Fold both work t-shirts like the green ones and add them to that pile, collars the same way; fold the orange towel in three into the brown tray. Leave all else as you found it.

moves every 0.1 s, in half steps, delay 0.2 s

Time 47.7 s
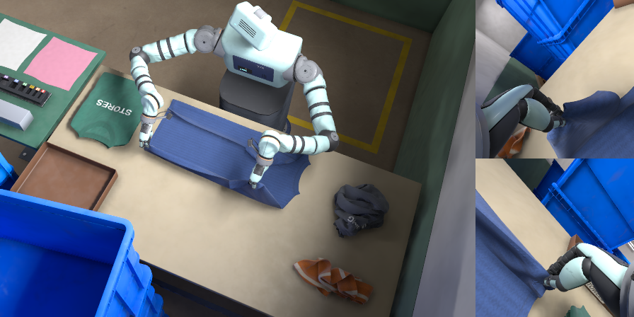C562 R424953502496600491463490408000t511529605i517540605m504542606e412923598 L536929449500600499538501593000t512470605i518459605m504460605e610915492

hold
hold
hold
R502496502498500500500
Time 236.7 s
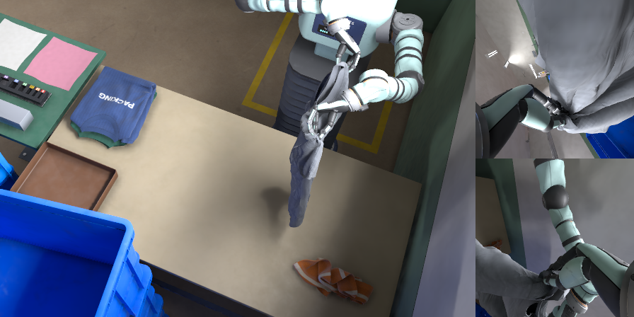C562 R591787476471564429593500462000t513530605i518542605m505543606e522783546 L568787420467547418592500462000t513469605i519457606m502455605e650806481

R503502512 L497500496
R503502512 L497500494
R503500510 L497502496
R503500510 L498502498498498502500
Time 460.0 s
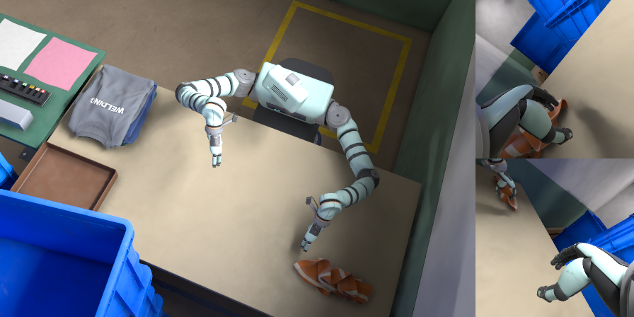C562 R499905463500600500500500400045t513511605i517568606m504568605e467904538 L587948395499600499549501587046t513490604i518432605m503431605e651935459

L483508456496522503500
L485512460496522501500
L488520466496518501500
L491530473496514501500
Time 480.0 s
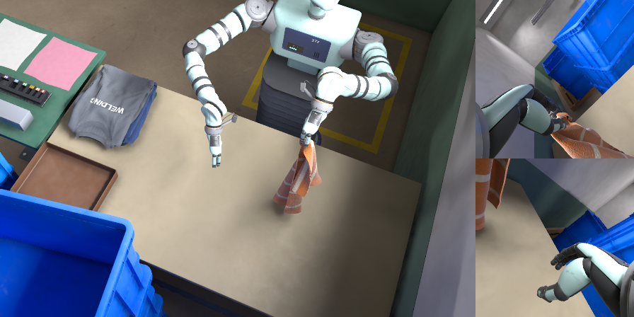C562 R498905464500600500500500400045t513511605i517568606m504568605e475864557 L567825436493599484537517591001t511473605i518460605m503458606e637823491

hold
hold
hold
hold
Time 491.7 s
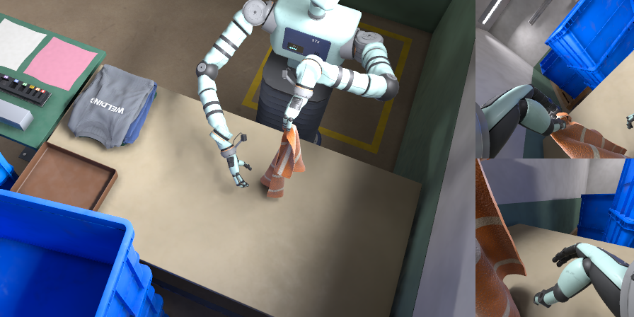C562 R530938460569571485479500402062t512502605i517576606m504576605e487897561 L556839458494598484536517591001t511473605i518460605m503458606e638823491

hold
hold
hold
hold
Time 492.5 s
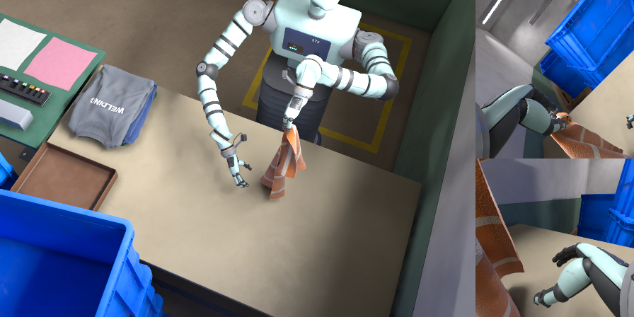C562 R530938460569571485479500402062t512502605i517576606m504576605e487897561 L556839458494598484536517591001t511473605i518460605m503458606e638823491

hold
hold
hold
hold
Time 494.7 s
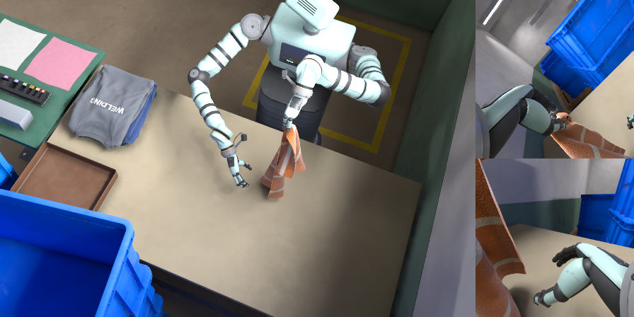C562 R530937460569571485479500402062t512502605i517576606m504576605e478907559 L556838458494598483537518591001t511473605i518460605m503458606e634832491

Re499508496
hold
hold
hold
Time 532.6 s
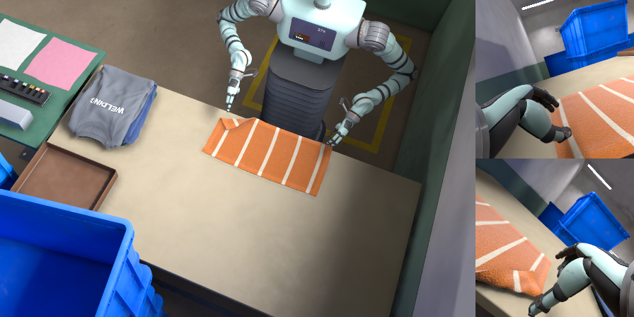C562 R514945552494593465462465414067t513489603i516589604m504550594e506924659 L619945511443581486519529594040t513487604i518434605m503434605e707919583

Rm500512499
Rm500505500
hold
hold
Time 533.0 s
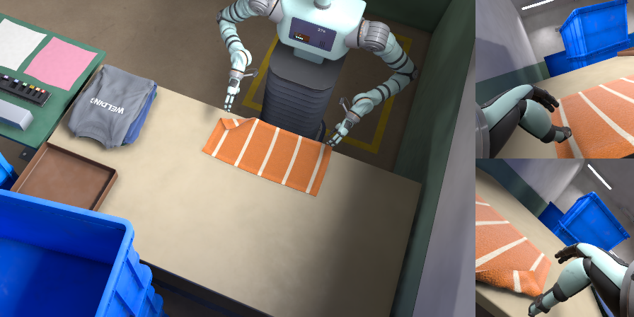C562 R514945552494593465462465414081t513489603i518589604m503587605e506924659 L619945511443581486519529594040t513487604i518434605m503434605e707919583

hold
B500500501
B500499508
B501497520
B502495533
B503494545
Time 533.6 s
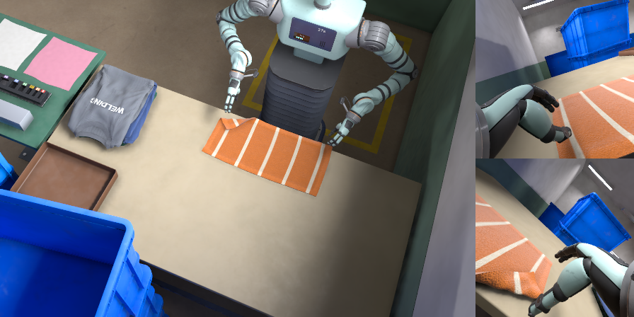C562 R516945550495593464465465413081t513489603i518589604m503590605e504924656 L622945511444581485516529594040t513487604i518434605m503434605e707919587

B504493556
B504492564
B504491569
B505490573
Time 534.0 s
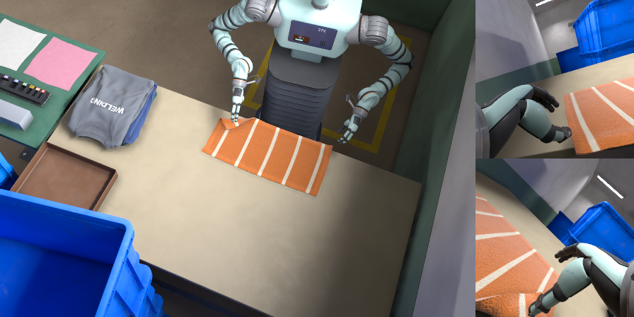C562 R522945538500593464477465409081t513489603i518589604m503590605e497924644 L632945515446581477503529596040t513487604i518434605m503434605e707919598

B505490574
B505490572
B505491568
B504492562
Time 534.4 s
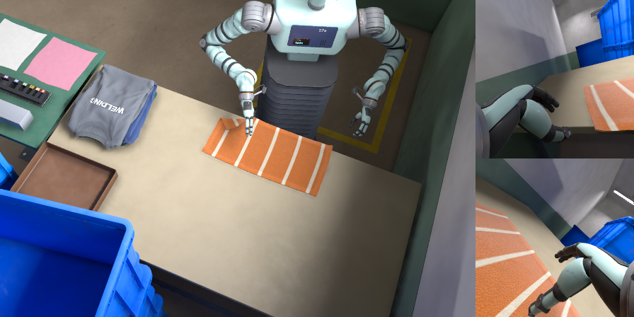C562 R535945522508593465498465406081t513489603i518589604m503590605e488924620 L648945524453581466482529594040t513487604i518434605m503434605e703919622

B503493552
B502495542
B502496529
B501498516
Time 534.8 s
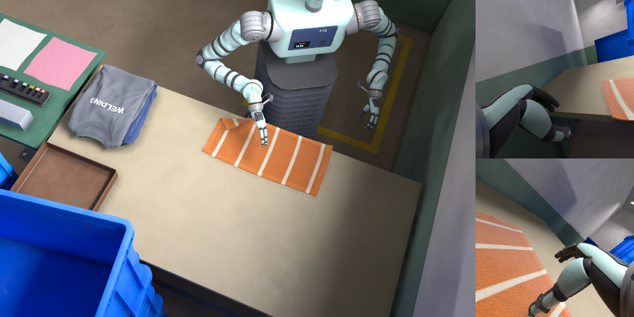C562 R549945511514593467515465407081t513489603i518589604m503590605e485924598 L660945533460581458466529589040t513487604i518434605m503434605e695919640

hold
hold
hold
hold
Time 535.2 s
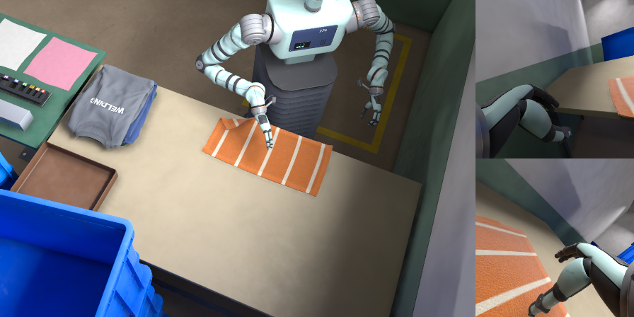C562 R552945509516593468519465408081t513489603i518589604m503590605e484924591 L662945535462581456462529588040t513487604i518434605m503434605e692919646

hold
hold
hold
hold
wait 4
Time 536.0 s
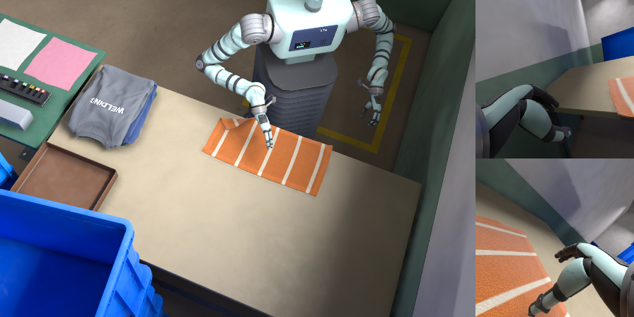C562 R552945509516593468518465408081t513489603i518589604m503590605e484924592 L662945535462581456462529588040t513487604i518434605m503434605e692919646

hold
Le513492496
Le542470485
Le566452474
Le569444464
Le565442460
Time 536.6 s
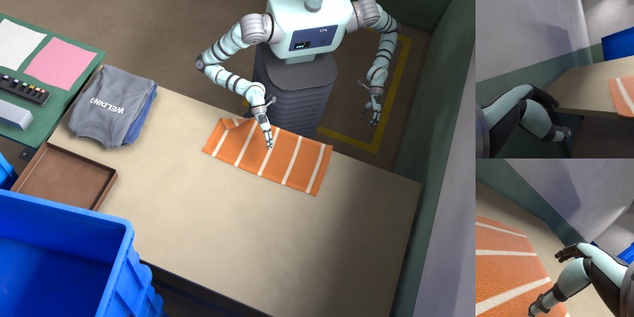C562 R552945509516593468518465408081t513489603i518589604m503590605e484924592 L662945536462581456462529588040t513487604i518434605m503434605e696916644

Le560442455
Le554440450
L498496500e547440445
Le541442443
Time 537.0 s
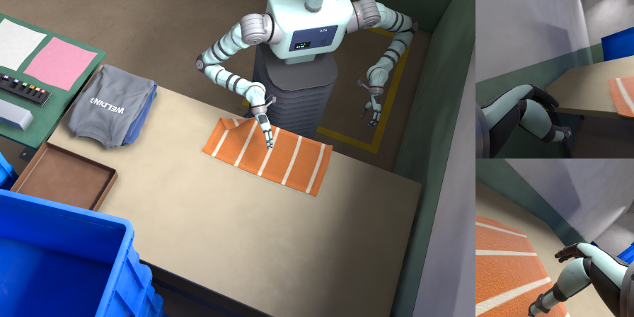C562 R552945509516593468518465408081t513489603i518589604m503590605e484924592 L662945535462581456462530588040t513487604i518434605m503434605e711904636

Le535444442
R500496498t500508502i500492502m500497500 L498498500t500496500i500503500m500503500e527452445
R505494491502496502500t500514502i500486502m500491500 L493494495504498499500i500502500m500502500e511478457
R510492483504492502500t500516501i500485501m500488500 L483494490506494497500t501486498i500508499m500505499e500508470
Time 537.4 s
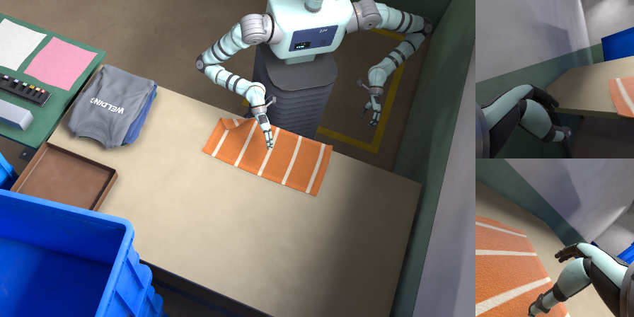C562 R552945509516593468518465408081t513489603i518588604m503590605e484924592 L662945535462581456462530588040t513487604i518434605m503434605e720892624

R515490474504490502500t500512500i500489500m500488500 L474492485508490497500t500499500i500501500m500501500
R520490466505486505500t500509500i500490500m500488500 L468492482511488495500t500491498i500506499m500504499
R527490459507482507500t500511500i500489500m500488500 L462492477513486492500t499504501i500499501m500501501
R532488454507480507500t500506500i500491500m500488500 L457490473515484490500
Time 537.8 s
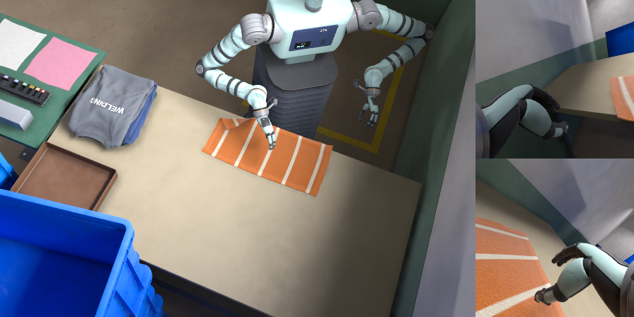C562 R555944504515595471525468409056t513506605i518572606m503577605e484923584 L658944533466584458457526587028t513479604i518439605m503438605e720892616

R537488448507478507500t500504500m500495500 L453490470517484490500e452574432
R539490448509476509500t500503500m500495500 L453492470517482490500e438576428
R541490449509476509500t500504500m500496500 L453492472517480490500e424578432
R544490451507476507500t500501500i500499500m500499500 L455492474517480490500
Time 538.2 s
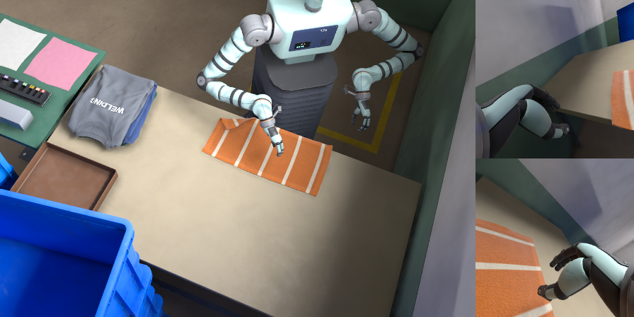C562 R564942492513597481544477413038t513513605i518562606m503565605e487920560 L648943525478592466447518583031t512482604i518439606m503439606e709911599

R546492455507476507500t500506499i500495499m500498499 L457494475518482488500
R548494455509476509500t500502500i500499500m500499500 L459496475518482488500
R550494456509478509500 L461496473518480488500e390548460
R550496458507476507500i500502500 L463498473517480490500e389538466
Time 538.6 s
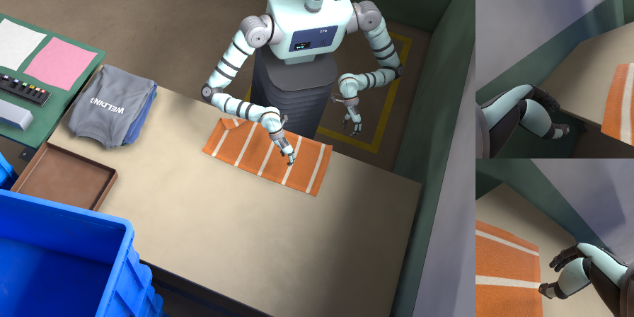C562 R572941483509599488558485420031t513517605i518560605m503562605e492916547 L639943520488596476438512578031t512482604i518439606m503439606e693923590

R551502460505474505500 L464502477515480494500e398528475
R553508462503474504500 L466508480510480497500
R555518464503474504500 L468516478510482497500
R555526464503474504500 L470526478510482497500
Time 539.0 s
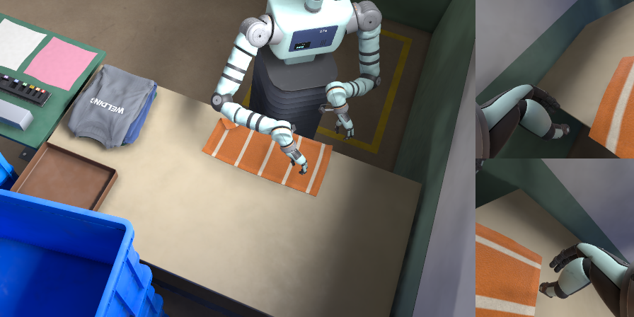C562 R585943472505600496575494434032t513517605i518561605m503561605e506910530 L630944514497599488426506567031t512482604i518439606m503439606e664933581

R555532466501474504500 L474530483508482499500
R552536472501476504500 L478530485508482499500
R545532477502480502500 L482528486506486499500
R537526480500484502500 L485524488506488499500
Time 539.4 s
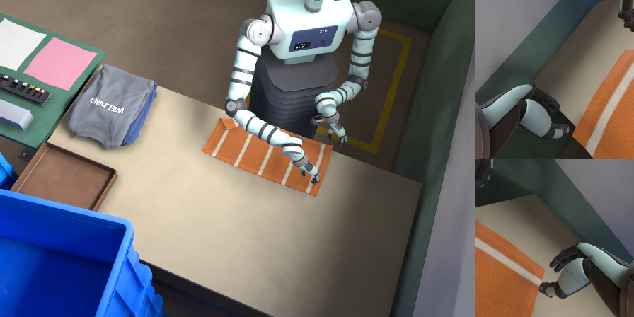C562 R595949465502600499585498448032t513517605i518561605m503561605e517908524 L625950510499600495419502558031t512482604i518439606m503439606e654933579

R528520485500488502500 L489518493504490500500
R521514493500490502500 L492512497502494500500
R512506499 L496506500
hold
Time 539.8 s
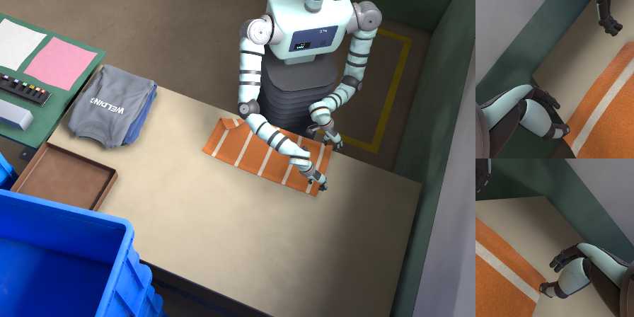C562 R603955460501600500591500458032t513517605i518561605m503561605e529906521 L622955507500600500414500551031t512482604i518439606m503439606e647932576

R500496502
hold
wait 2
Le507496493
L502498500
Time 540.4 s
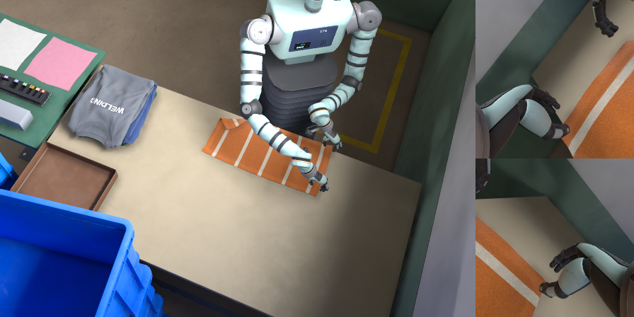C562 R604956460500600500591500459032t513517605i518561605m503561605e532906521 L621956507500600500414500550031t512482604i518439606m503439606e646931576

hold
hold
hold
R500504504 L500502504
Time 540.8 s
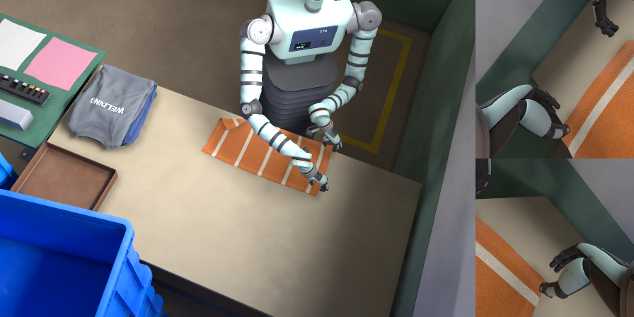C562 R604956460500600500591500459032t513517605i518561605m503561605e532906521 L622956507500600500414500550031t512482604i518439606m503439606e647931575

R499512506 L499510506
R499516508 L499518506
R499520510 L497522506
R497524510 L498522504
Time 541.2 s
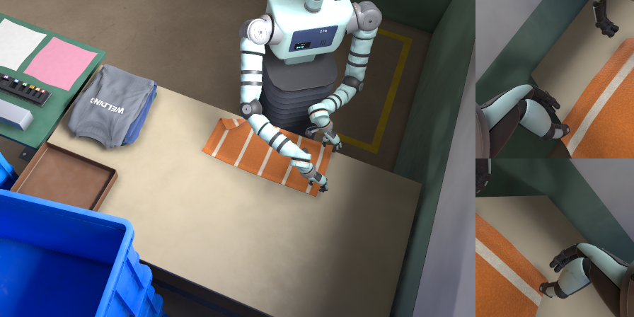C562 R603958461500600500591500459032t513517605i518561605m503561605e532907521 L621958507500600500414500550031t512482604i518439606m503439606e648931575

R497522508 L498522504500498502500
R497518506 L497518506
R499514506 L499512506
L500506504
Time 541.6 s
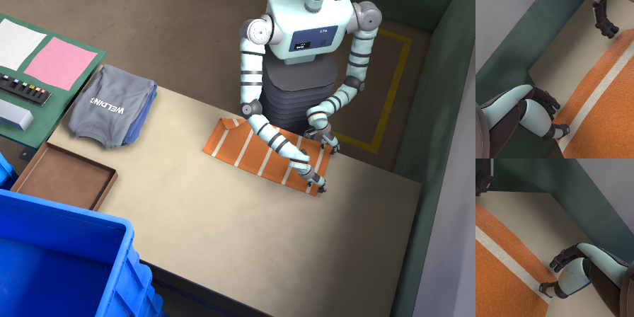C562 R603964462500600500591500459032t513517605i518561605m503561605e532909523 L621964508500600500413500549031t512482604i518439606m503439606e649931575

L500500502
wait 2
R500498502 L500498502
R500500502 L500502502
L502504502
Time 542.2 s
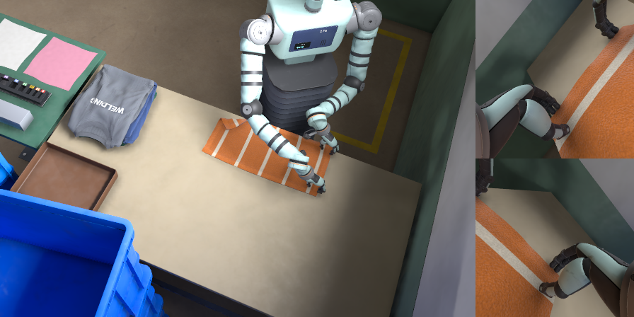C562 R603966462500600500591500459032t513517605i518561605m503561605e533910523 L621966508500600500413500549031t512482604i518439606m503439606e650931575

R501500504 L502504502
R501500504 L502504502
R500502502 L500504502m500499499
R500502502 L500506502
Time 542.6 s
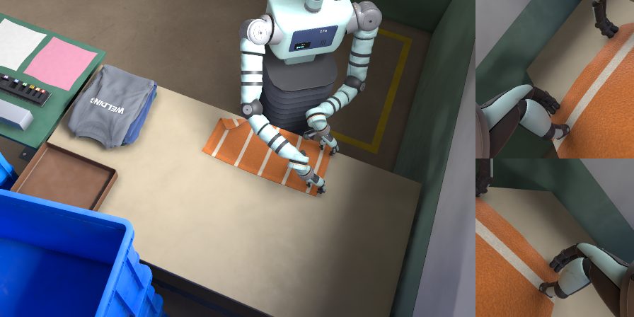C562 R603966462500600500591500459032t513517605i518561605m503561605e533910523 L621967508500600500413500550031t512482604i518439606m503439606e650931575

hold
R500502502 Lt501501500
Rt500499499 Lm500499501
hold
hold
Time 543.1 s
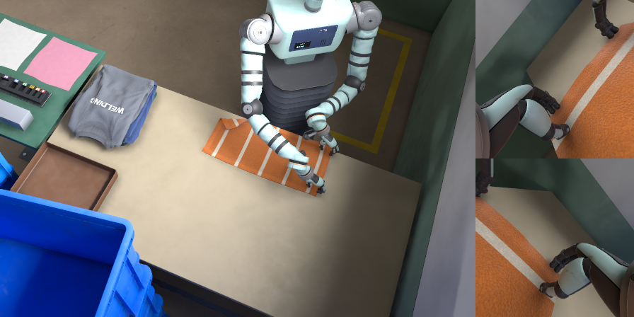C562 R603967463500600500591500459031t512517604i517561605m503561605e533910524 L620967508500600499413500550031t512482604i518439605m503439605e650931575

hold
Rt500503501i500496501m500495500 Lt500496501i500506500m500504501
R500502502i500496500
Rt500504501i500495500m500495500 L502502502t500495500m500505500
Rt500505500i500493500m500495500 Lt500493500i500506500m500505500
R500504500t501506500m500495500 Li500506500m500505500
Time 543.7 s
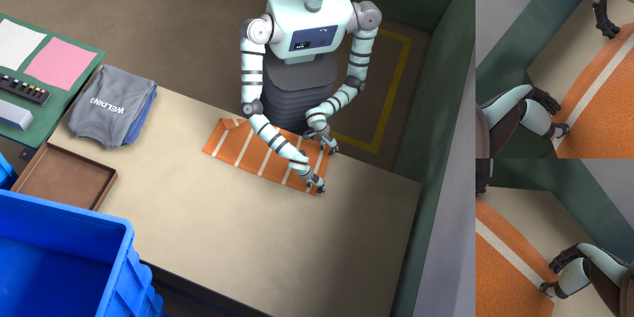C562 R603967463500600500591499459027t512518605i517558605m503557605e533910524 L620967508500600499413500550025t512480605i518443606m503443605e650931575

Rt501506500i500494500m500495500 L500504502t500494499i500506499m500505500
R500502502t500506500i500493500m500495500 Lt500493499i500507499m500505500
Rt500507499i500492499m500495500 Lt500493499i500506500m500505500
Rt500508499i500492499m500495500 Lm500504500
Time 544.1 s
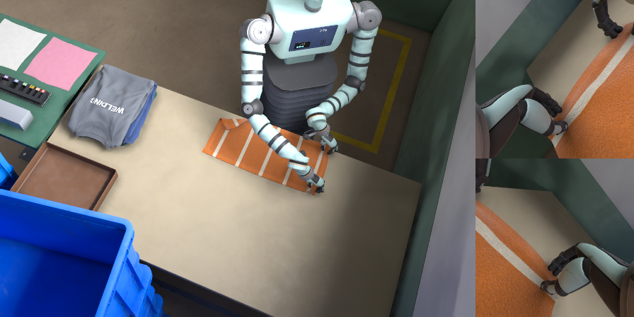C562 R603967462500600500591500459019t512521605i518553606m503552605e534910523 L620967508500600500413500550015t512476605i518449605m503447605e650931575

R498504502t501509499i500496499m500494500 Lt500495500i500505500m500504501
Rm500494500 Lt500495500i500506500m500504501
Rt501506500m500494500 Lt500494500i500506499m500504500
Rt500506500m500494500 Lt500496499i500507498
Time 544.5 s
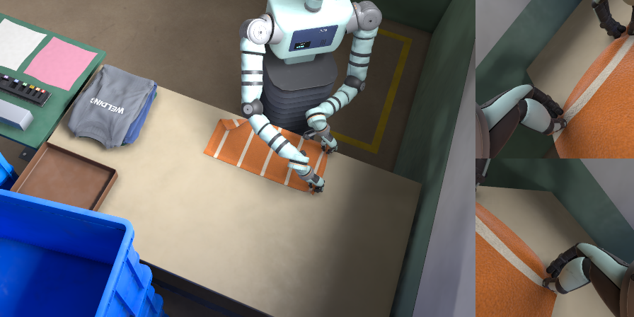C562 R603967463500600500591500459007t512528605i518547606m503546606e533910523 L620967508500600500413500550007t513472605i518454606m503452605e650931575

Rt500507500m500493499 Lt500492498
Rt501508498i500496499m500496498 Lt502480493i498511495m501507497
Rt502521492i499487495m501491495 Lt503470486i497517491m501510495
Rt504531485i499481492m502487493 L502504500t504468484i498520490m501511495
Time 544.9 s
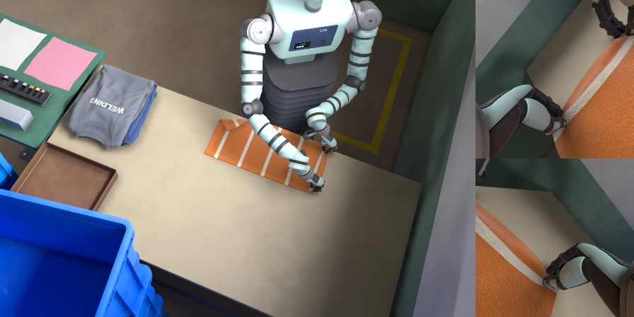C562 R603966463500600500591499459004t512529606i518547605m503543607e533910523 L620967508500600500413500550004t513472605i518457605m503453606e650931575

Rt504533483i498481491m502486493
Lm500511495
R500502500i499482491
hold
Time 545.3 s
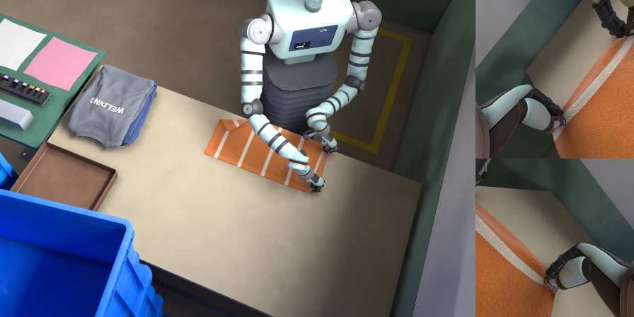C562 R603967463500600500591500459000t512531605i517543605m501542606e533910523 L621967508500600500413500550000t513469605i517458605m505454605e650931575

Rt504533483 Lt504469484
R498504502
Ri498483491m503487493
hold
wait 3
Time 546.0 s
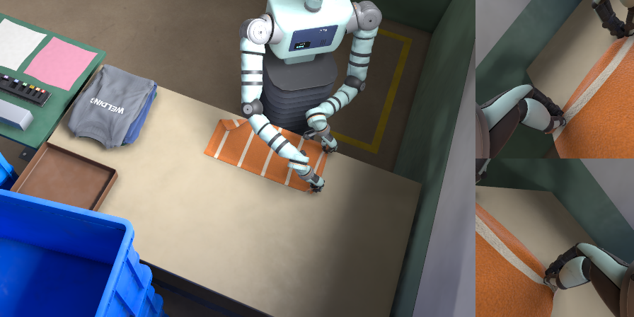C562 R603966463500600500591500459000t513531605i518541605m503542607e533910523 L620967508500600500413500550000t513469605i517458605m504454605e650931575

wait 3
R500502500
hold
hold
R496494501 L498494502
R492482503 L496482501
R488468503 L494470503i498520489
R486458502 L490458503e482498496
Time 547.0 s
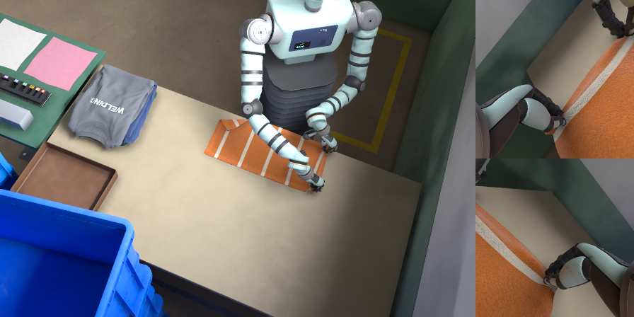C562 R603966463500600500591500459000t513531605i518541605m503542607e533910523 L620966508500600500413500550000t513469605i517458605m504455605e650931575

R485452504 L488454503500500498500e485492488
R485452504 L488454503e483492488
R486454502502500500500 L490454501e481492490
R486458502 L492456499e479494491
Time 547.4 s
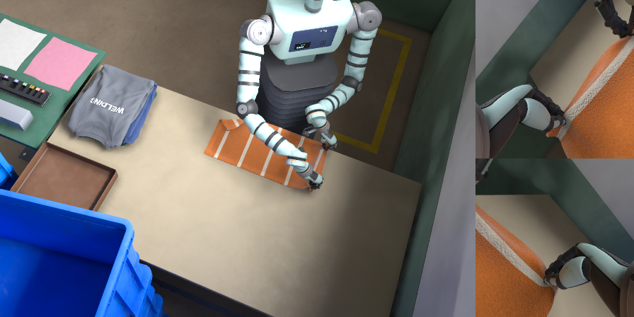C562 R600958463500600500591500459000t513532605i518542605m503542607e527908522 L618959508500600500413500550000t513469605i518458605m504455605e646931575

R488464501 L492464501
R492474503 L494474501
R498484504 L498484502500502500500
hold
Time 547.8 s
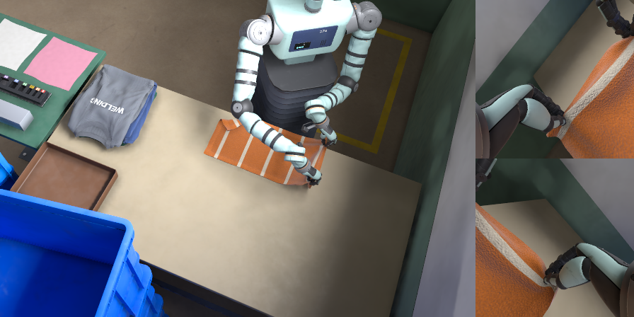C562 R596950463500600500591500459000t513532605i518542605m503542607e522905521 L616950507500600500413500550000t513469605i518458605m504455605e641930574

L502498502500500500500
R502498502
hold
hold
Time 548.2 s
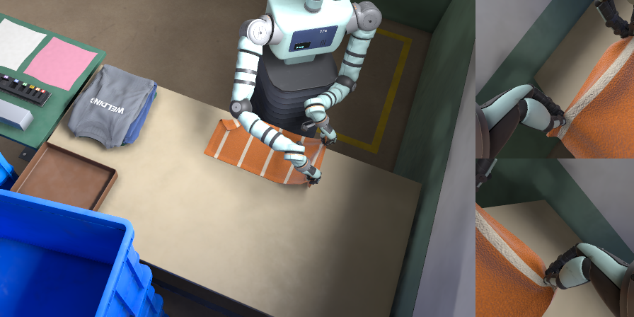C562 R596948463500600501591500459000t513532605i518542605m503542607e522905521 L615948507500600500414500550000t513469605i518458605m504455605e640930574

R498492502498504500500 L504494500500502498500
R496488500498506500500 L509488495498506498500
R496484500498508498500 L511484491496510498500
R494482499497510496500 L513482490496512498500
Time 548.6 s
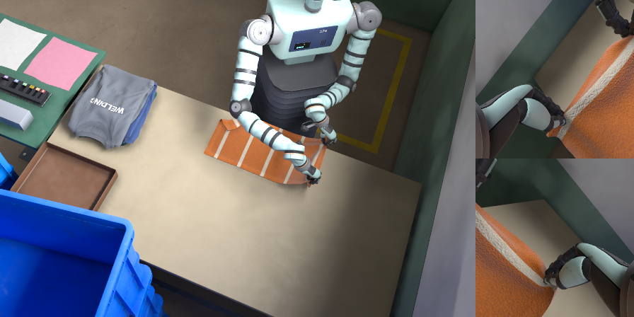C562 R596947463500600500591500458000t513532605i518542605m503542607e521905521 L616947507501600500414501551000t513469605i518458605m504455605e640929573

R494476499497512496500 L516478488496514498500e542486473
R492472497497516496500 L516474486497516496500e546482469
R490468497495518495500 L520468484497518496500e546480469
R490464499495518493500 L520462484495520495500
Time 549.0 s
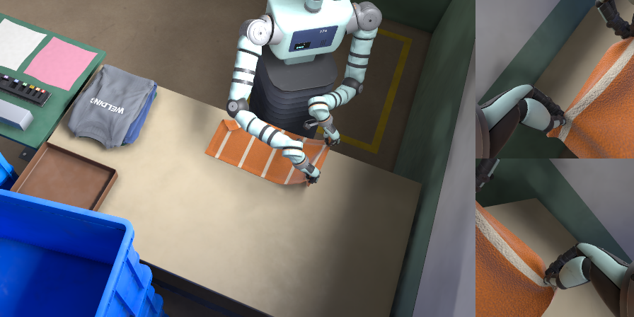C562 R594943462503600498587496450000t513532605i518542605m503542607e518905522 L619944504503600497420504560000t513469605i518458605m504455605e646928570

R490458501495520493500 L520456482495524493500
R490452501495522493500 L521452480495524493500
R490446503495522493500 L519448480495522495500
R489444505495522495500 L516444482495522495500e546460467
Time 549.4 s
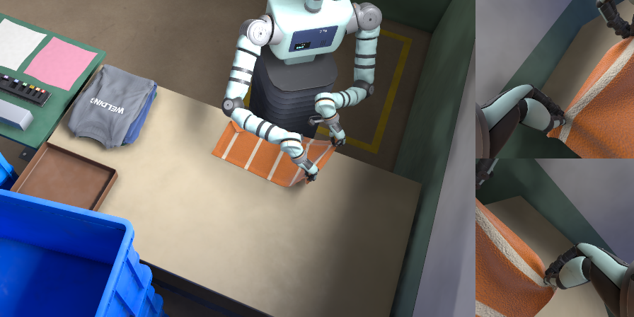C562 R592935461507599493578490438000t513532605i518541605m503542607e514904523 L623935499507600493431510572000t513468605i518458605m504455605e656923563

R493440507497520496500 L516438484494518497500e536462470
R493434507496516498500 L516434484496514498500e519470476
R493428509496516500500 L514430486498512498500e507472477
R493424509498516498500 L512424485496512498500
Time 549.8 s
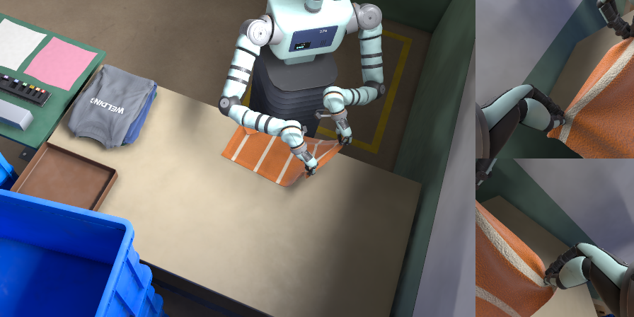C562 R590923462510599489566485427000t513532605i518541605m503542607e510902522 L627923494509599488443515581000t513468605i518458605m504455605e665916557

R493422509498516498500m501486492 L512422487496512498500
R495420509498516500500 L512420487496512500500e497470473
R497418510496516500500 L510418487496512500500e495466473
R497418510496516498500 L509418489496512498500e533430462
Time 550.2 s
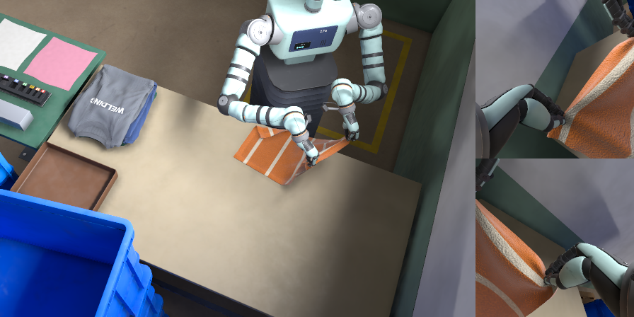C562 R588907463510598485556482419000t513532605i518541605m503542607e509896519 L629907490509598485451517585000t513468605i518458605m504455605e665910552

R497418510498516498500 L509418491496512498500e564400457
R499420510498516500500 L511418493498512498500e558398467
R503420510498514500500 L511420493498510500500e543404475
R503420510498510500500 L511420493498508500500e536410482
